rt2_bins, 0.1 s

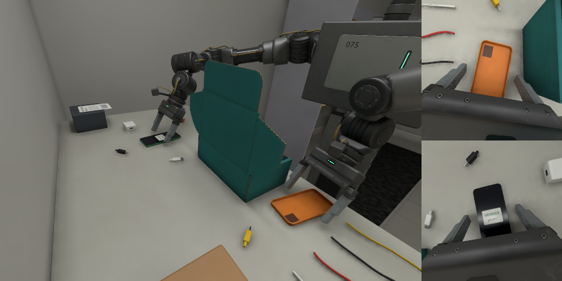R 619 -451 826, 51 -2 -86, -3 -100 0, 100. L 494 66 826, 49 -15 -86, -31 -95 0, 106. Base. Camera 914 165 1159, -59 -66 -47, -76 64 6

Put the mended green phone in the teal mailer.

0 128 128 126 128 128 128 23 129 128 126 128 128 128 9 128 128 128
